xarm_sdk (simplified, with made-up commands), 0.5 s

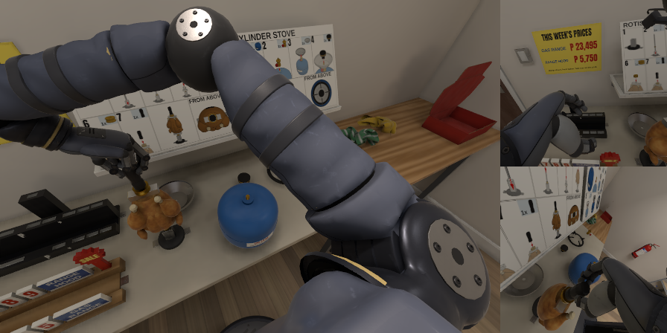R 528 -36 346, 0 0 -100, -17 -99 0, 21, tips 14 30 123, 23 66 125, 6 65 124, -10 43 56, -22 41 51. L 541 221 340, 21 -53 -82, -98 -9 -19, 53, tips 15 -13 124, 23 -81 125, 6 -81 125, -10 -41 66, -21 -39 60. Base. Head -40 45. Camera 114 -53 664, 54 -46 -71, -64 -77 0
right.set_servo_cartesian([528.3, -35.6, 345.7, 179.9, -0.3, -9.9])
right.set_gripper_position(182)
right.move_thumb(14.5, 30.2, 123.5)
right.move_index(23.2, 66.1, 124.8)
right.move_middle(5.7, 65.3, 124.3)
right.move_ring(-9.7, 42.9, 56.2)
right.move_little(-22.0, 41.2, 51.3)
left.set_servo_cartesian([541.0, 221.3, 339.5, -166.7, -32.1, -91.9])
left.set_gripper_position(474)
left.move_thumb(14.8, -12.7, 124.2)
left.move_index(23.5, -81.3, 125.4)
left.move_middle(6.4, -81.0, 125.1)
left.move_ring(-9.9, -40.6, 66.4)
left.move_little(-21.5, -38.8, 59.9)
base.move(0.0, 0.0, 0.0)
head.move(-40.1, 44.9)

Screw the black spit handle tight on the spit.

right.set_servo_cartesian([526.0, -35.8, 346.5, 180.0, 0.1, -35.6])
right.set_gripper_position(52)
right.move_thumb(21.5, 70.2, 102.5)
right.move_index(20.5, 44.7, 116.8)
right.move_middle(5.7, 46.3, 116.3)
right.move_ring(-9.8, 43.1, 55.9)
right.move_little(-21.7, 41.3, 51.3)
left.set_servo_cartesian([539.8, 221.6, 339.8, -166.7, -32.2, -92.0])
left.set_gripper_position(473)
left.move_thumb(14.8, -12.5, 124.2)
left.move_index(23.3, -81.3, 125.4)
left.move_middle(6.3, -81.2, 125.1)
left.move_ring(-9.9, -40.7, 66.5)
left.move_little(-21.2, -39.3, 59.3)
base.move(-0.1, 0.0, 0.0)
head.move(-39.9, 44.9)
